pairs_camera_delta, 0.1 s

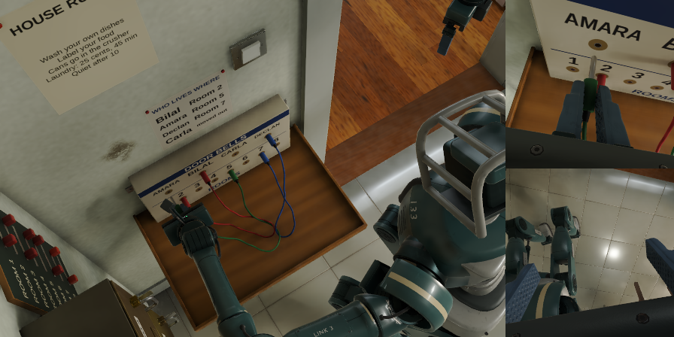R 454 -309 1298, 7 39 92, 57 -77 29, 110. L -185 107 1466, -32 -26 91, 85 -50 15, 13. Base. Camera 1536, -7 -39 -92

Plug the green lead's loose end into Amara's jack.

R: position x=+0 y=+0 z=+0 | L: position x=+0 y=-1 z=+2 rotation rx=-0.1 ry=+0.6 rz=+0.9 grip=-13
